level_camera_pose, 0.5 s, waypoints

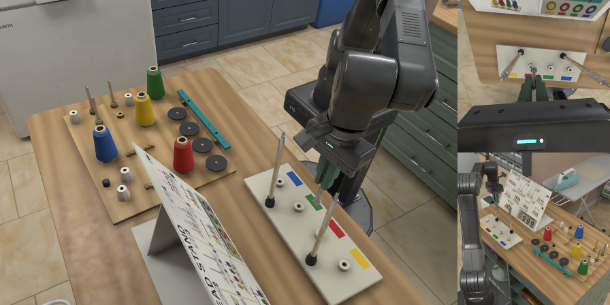R 199 534 456, -2 100 1, -61 -2 79, 7. Base. Camera 764, 3 72 70, 100 -4 0
R550633364498600501439498579007 B500500500

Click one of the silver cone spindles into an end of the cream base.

R567652349499600500439499579000
